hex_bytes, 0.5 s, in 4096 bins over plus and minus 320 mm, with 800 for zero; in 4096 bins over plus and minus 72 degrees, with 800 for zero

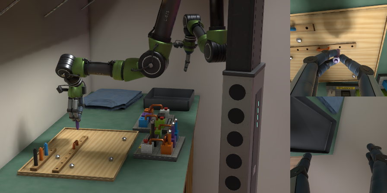R 201 387 2352, -21 67 71, -18 -74 64, 126, tips 0 -75 146, 12 74 147, -12 74 147. L -282 534 1738, 0 100 -2, 33 2 95, 2, tips 0 9 145, 12 -11 146, -12 -10 146. Base. Camera 1481, 0 25 97, 100 0 0

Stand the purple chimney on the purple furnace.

7FE80080280080080000080080080080080080080080080067BB5B7CD81C801800FFF800800800800800800800800800800800800
